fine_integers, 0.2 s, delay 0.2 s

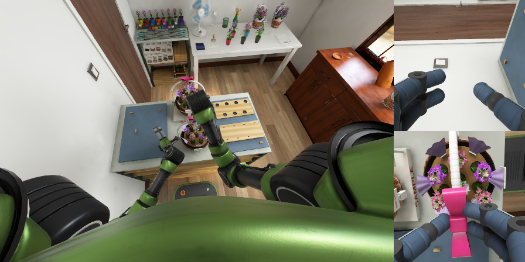R 494 -53 336, 0 0 -100, -100 -1 0, 11, tips 0 -17 144, 12 10 145, -12 13 145. L 481 186 255, 89 46 -4, -8 8 -99, 30, tips 0 24 146, 12 -23 147, -12 -23 147. Base. Camera 95 -7 963, 45 -6 -89, -13 -99 0
49371,-5317,33573,-22264,22114,-32,1123,0,-1663,14438,1151,1014,14548,-1151,1326,14527,48105,18571,25549,-13653,9444,-7566,2965,0,2388,14558,1152,-2299,14676,-1152,-2274,14654,0,0,0

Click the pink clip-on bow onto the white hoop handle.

49389,-5396,32726,-22250,22113,-32,0,0,603,13461,1151,-1090,13421,-1151,-818,13463,48119,18563,25540,-13645,9450,-7558,2954,0,2396,14554,1152,-2329,14710,-1151,-2311,14663,-5,-3,0
